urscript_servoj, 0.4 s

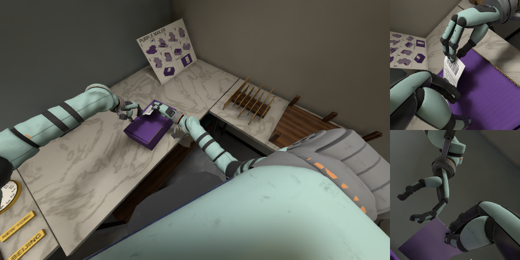R joints 11 -1 -9 83 128 -31 -113, 534 -43 167, 77 50 -40, 29 28 91, 0, tips 13 36 104, 18 44 105, 4 45 104. L joints 68 36 -70 81 87 -64 27, 525 50 157, -9 13 -99, -63 76 16, 31, tips 13 -18 104, 18 -61 105, 3 -61 105. Torso joints 348. Base. Head -26 57. Camera 74 -31 663, 46 -24 -86, -44 -90 2
servoj([0.1899, -0.0108, -0.1581, 1.4433, 2.2336, -0.5352, -1.9654]) # right
rq_move(255) # right
set_thumb([0.013, 0.036, 0.104]) # right
set_index([0.018, 0.044, 0.105]) # right
set_middle([0.004, 0.045, 0.104]) # right
servoj([1.1861, 0.6207, -1.2303, 1.4158, 1.5191, -1.1246, 0.4679]) # left
rq_move(157) # left
set_thumb([0.013, -0.018, 0.104]) # left
set_index([0.018, -0.061, 0.105]) # left
set_middle([0.003, -0.061, 0.105]) # left
set_torso([0.348])
set_base([0.000, 0.000, 0.0000])
set_head([-0.4582, 0.9947])

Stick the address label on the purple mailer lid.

servoj([0.1759, -0.0424, -0.1100, 1.3263, 2.4258, -0.6859, -2.1343]) # right
rq_move(253) # right
set_thumb([0.014, 0.044, 0.101]) # right
set_index([0.017, 0.037, 0.102]) # right
set_middle([0.004, 0.042, 0.103]) # right
servoj([1.1873, 0.5594, -1.2335, 1.3305, 1.5091, -1.1041, 0.4337]) # left
set_thumb([0.013, -0.017, 0.104]) # left
set_middle([0.003, -0.060, 0.105]) # left
set_base([0.000, 0.000, -0.0007])
set_head([-0.4569, 0.9940])
